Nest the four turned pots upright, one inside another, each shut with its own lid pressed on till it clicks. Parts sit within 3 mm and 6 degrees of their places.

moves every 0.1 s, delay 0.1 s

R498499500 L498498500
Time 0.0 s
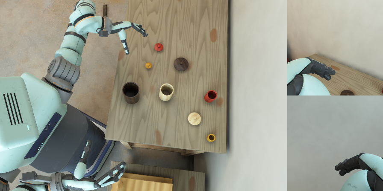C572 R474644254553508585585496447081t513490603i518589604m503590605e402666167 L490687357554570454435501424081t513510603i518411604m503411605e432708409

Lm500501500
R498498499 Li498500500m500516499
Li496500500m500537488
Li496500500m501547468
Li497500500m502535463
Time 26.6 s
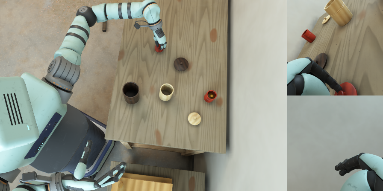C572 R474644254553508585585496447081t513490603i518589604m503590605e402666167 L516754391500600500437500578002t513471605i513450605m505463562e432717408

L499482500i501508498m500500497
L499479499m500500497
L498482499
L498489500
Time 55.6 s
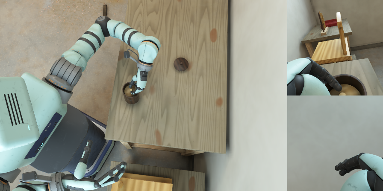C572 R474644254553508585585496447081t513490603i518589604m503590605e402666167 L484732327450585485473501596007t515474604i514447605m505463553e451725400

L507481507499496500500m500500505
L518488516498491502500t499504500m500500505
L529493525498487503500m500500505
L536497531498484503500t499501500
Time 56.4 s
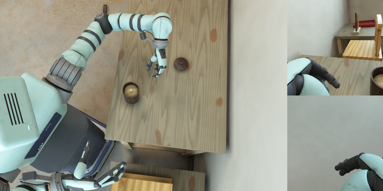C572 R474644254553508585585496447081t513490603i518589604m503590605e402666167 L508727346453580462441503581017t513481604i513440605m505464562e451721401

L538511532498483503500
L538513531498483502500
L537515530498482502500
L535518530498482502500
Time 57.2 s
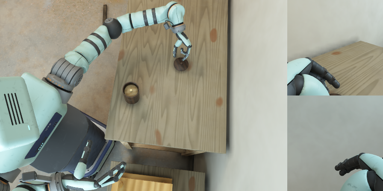C572 R474644254553508585585496447081t513490603i518589604m503590605e402666167 L542744373474571434407500537017t513481604i513440605m505464562e462723395

L513517510500491501500
L506508504
L500501501
hold
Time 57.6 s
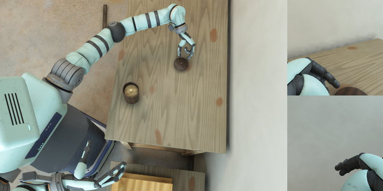C572 R474644254553508585585496447081t513490603i518589604m503590605e402666167 L546749376478570432405499530017t513481604i513440605m505464562e464725393

L499498500500499499500
hold
L498498499500500500500
L498499498t500498500i500502500
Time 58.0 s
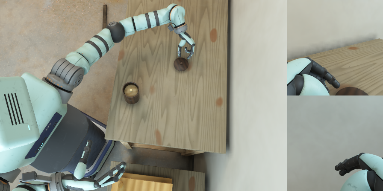C572 R474644254553508585585496447081t513490603i518589604m503590605e402666167 L546749376479571432404500529017t513481604i513440605m505464562e463725393

L497502495
L495506491t500494499i500506499m500500498
L495508489t500497500i500503500m500499500
L495508489t500497500i500503500m500500499e497513497
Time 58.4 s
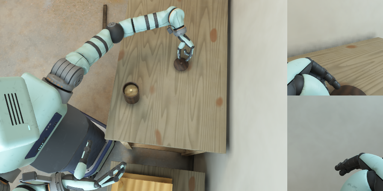C572 R474644254553508585585496447081t513490603i518589604m503590605e402666167 L545752373479571432404500529011t513478604i513444605m505464561e462727393

L496507491t500501501i500500501m500500501
L497504493t500497500i500504500
Lt500496500i500505500
L498499499t500495500i500506500
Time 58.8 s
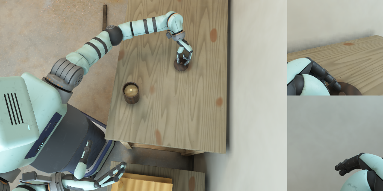C572 R474644254553508585585496447081t513490603i518589604m503590605e402666167 L544755370479571432404500529009t513476604i513446606m505463562e460731393

Lt499496500i500505500
Lt499496500i500506500
Lt499500500
Lt500496499i501505498
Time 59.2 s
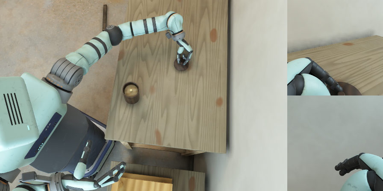C572 R474644254553508585585496447081t513490603i518589604m503590605e402666167 L544755370479570432404500529004t513473605i513451606m505463562e460731393

Lt500491497i501509496m500500497
hold
Lt500490497i502509497
L498497499m500500497
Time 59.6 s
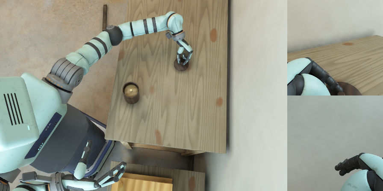C572 R474644254553508585585496447081t513490603i518589604m503590605e402666167 L544755370479570432404500529002t514472604i513452605m505463560e460731393

L499490499t499492498i501508498
L499483500t499495499i500505499m500500497
L498480500t500496499
L498481499t501495499
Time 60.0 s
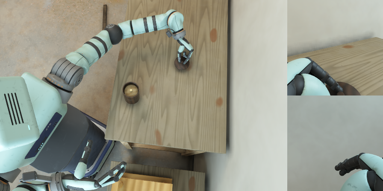C572 R474644254553508585585496447081t513490603i518589604m503590605e402666167 L544750370479571432404500529002t512472605i513452606m505463556e460729394

L499487499
hold
hold
hold
L492492494500504500500
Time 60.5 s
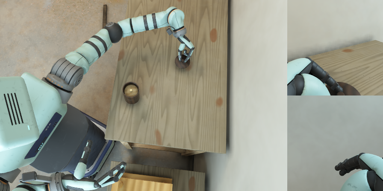C572 R474644254553508585585496447081t513490603i518589604m503590605e402666167 L544747370479571432404500529002t513472605i513452606m505463556e460728394

L485484488500508500500
L477476481500512500500
L471470475500516500500
L468469472500518500500t501493498i501507497
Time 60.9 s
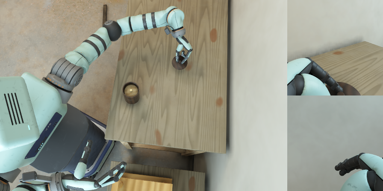C572 R474644254553508585585496447081t513490603i518589604m503590605e402666167 L537740363470571436409500542003t513472605i513452606m505463556e458724397

L466470471500518500500t502492498i502508497e499492503
L465471470499518500500m500500499
L464473470499519500500t501491497i501509497m500499498
L462476468499519500500
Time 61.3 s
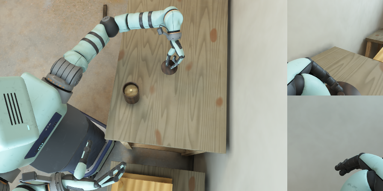C572 R474644254553508585585496447081t513490603i518589604m503590605e402666167 L524729352456571445422500562002t513472605i514452606m505463556e457721398

L461480468499518500500m500499498
L461486468500518501500
L462492470500517501500
L469499477499514500500e503507497
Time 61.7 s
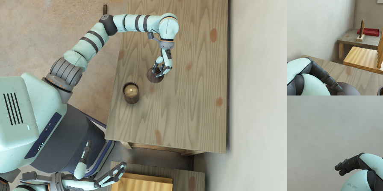C572 R474644254553508585585496447081t513490603i518589604m503590605e402666167 L506721337442571461444499583002t513472604i513452606m505462553e457720399

L479503484499509500500e502509497
L489502492499505501500
Lt501493498i501508497
Lt501495499i501505499m500501501
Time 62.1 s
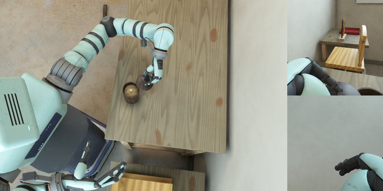C572 R474644254553508585585496447081t513490603i518589604m503590605e402666167 L498722332437571468454500589003t513472604i513452606m505462553e457722398

Lm500501502
L497498499
L490499496m500500502
L483500494
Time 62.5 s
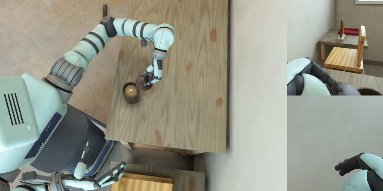C572 R474644254553508585585496447081t513490603i518589604m503590605e402666167 L498722332437570468454500589003t514472605i514452606m505463555e457722398

L479500493
L478500493
L479500493500500501500t501494498i501507497
L481501494t501493498
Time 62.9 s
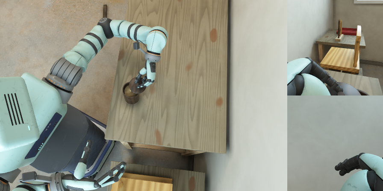C572 R474644254553508585585496447081t513490603i518589604m503590605e402666167 L490723329437571467454500589003t514472605i514452606m505463556e453726399

L486503495t501494498i501506498m500500499
L489506496i501505499
L493508498t500495499m500501500
L497509500i500505498
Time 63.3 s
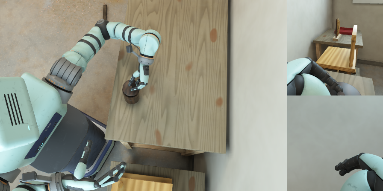C572 R474644254553508585585496447081t513490603i518589604m503590605e402666167 L484725327436570467454500589003t514472604i514452606m506463556e449730399

L499510500m500500501
L499511500
L499511500
L498514500501500500500
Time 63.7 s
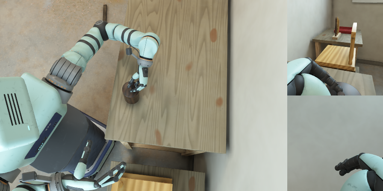C572 R473644254553508585585496447081t513490603i518589604m503590605e402666167 L484730327436570467454500589003t515473605i514452605m506463557e447731399

L498514500t498494498i500506498
L498513500t497492498i500506498
L498507501i500507498m500500499
L498500501t497490497i500507498m500500498
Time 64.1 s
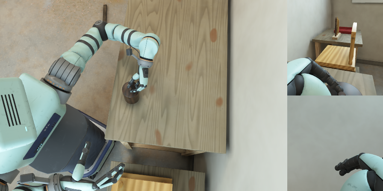C572 R473644254553508585585496447081t513490603i518589604m503590605e402666167 L484730326436570467455500589003t516474605i515453605m506463557e448731399

L497495501i500508498
L497492501m500500498e502500499
Lt500491498m500499498
L498495499t502494499i501507498
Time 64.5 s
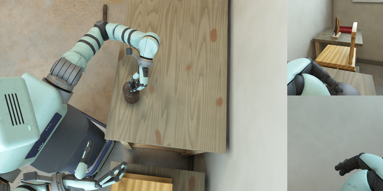C572 R474645254553508585585496447081t513490603i518589604m503590605e402666167 L484729327436570468454499589002t513472604i513453606m506463555e448731399

Lt502496499i501505498m500500501
Lm500501502
Lm500501503
hold
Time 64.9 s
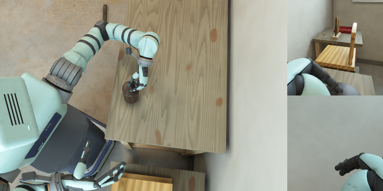C572 R474644254553508585585496447081t513490603i518589604m503590605e402666167 L484728327436570468454499589003t513473605i514453605m506463555e448731399

hold
hold
Lt502494499
Li501506498
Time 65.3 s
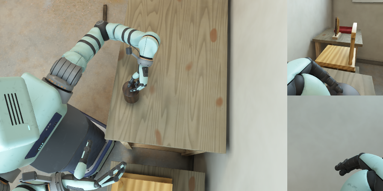C572 R474644254553508585585496447081t513490603i518589604m503590605e402666167 L484728327436570468454499589002t513473605i514453605m506463556e448731399

Lt503493498i501507498m500500499
Lt502494498i501506498
Lt502493498i501507498
Li501508497
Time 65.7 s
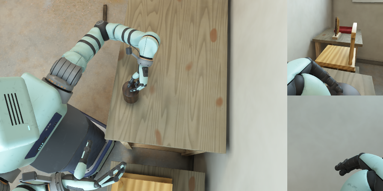C572 R474644254553508585585496447081t513490603i518589604m503590605e402666167 L484728327436570468454499589002t514472605i514453605m506463556e448731399

Lt501492498m500500499
Li501509497m500499498
Lt501491497i501508497
Lt502491497
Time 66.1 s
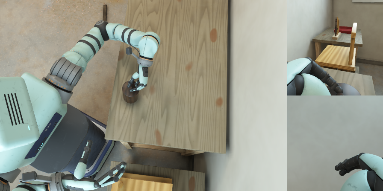C572 R474644254553508585585496447081t513490603i518589604m503590605e402666167 L484728327436570468454499589002t514473605i514454605m506463555e448731399

Lm500500499
hold
hold
hold
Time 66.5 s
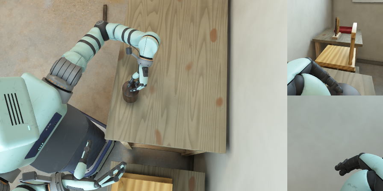C572 R474644254553508585585496447081t513490603i518589604m503590605e402666167 L484728327436570468454499589002t515472604i514453605m506462553e448731399

hold
hold
hold
hold
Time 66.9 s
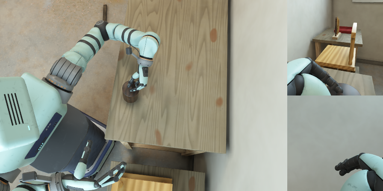C572 R474644254553508585585496447081t513490603i518589604m503590605e402666167 L484728327436570468454499589002t515472604i514453605m506462553e448731399

L498501500
L498504500t501494499i501506498
Lt500498499i500502499
Lt499500500i500499500
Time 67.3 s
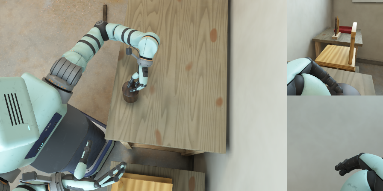C572 R474644254553508585585496447081t513490603i518589604m503590605e402666167 L483729327436570468454499589003t515473605i514454605m506462553e448732399

Lt500501500i500498500
Lt500501500i500497500
Lt499502500i499497500
Li499496500
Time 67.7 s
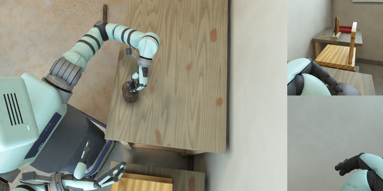C572 R474644254553508585585496447081t513490603i518589604m503590605e402666167 L483729327436570468454499589005t516475605i514452605m506462553e448732399

Lt498502500
L500498500t498503500i499495501
L503492502t497509499i499487501m500502503
L507484504t497515499i499483500m500502504
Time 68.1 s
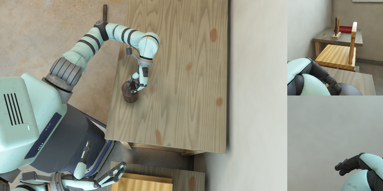C572 R474644254553508585585496447081t513490603i518589604m503590605e402666167 L484728327436570468454499589013t514479605i513445605m506463554e448731399

L515477507i500488500m500501506
L521473511t499504500i500495500m500500505
L525473513t500498500m500499505
L527474514
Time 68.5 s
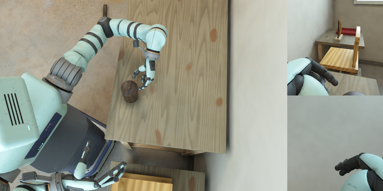C572 R474644254553508585585496447081t513490603i518589604m503590605e402666167 L494718332436570468454499589027t512489604i512434605m506464560e455722399

L523480512
L516486508
L507492504
L501497501
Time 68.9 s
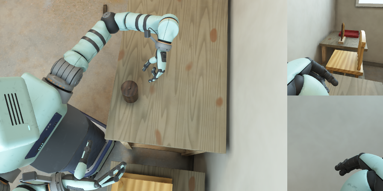C572 R474644254553508585585496447081t513490603i518589604m503590605e402666167 L501712336436570468454499589026t512487604i512434605m506463562e460714398

hold
hold
hold
hold
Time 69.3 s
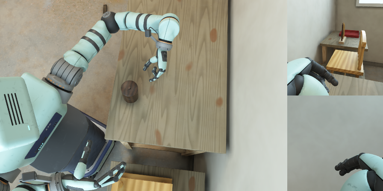C572 R474644254553508585585496447081t513490603i518589604m503590605e402666167 L502712336436570468454499589026t512487604i512434605m506463562e460714398

hold
L498498500
hold
hold
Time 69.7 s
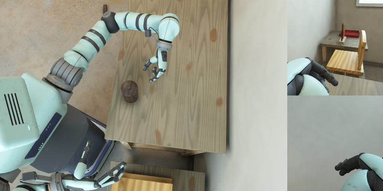C572 R474644254553508585585496447081t513490603i518589604m503590605e402666167 L502712336436570468454499589026t512487604i512434605m506463562e460714398

done
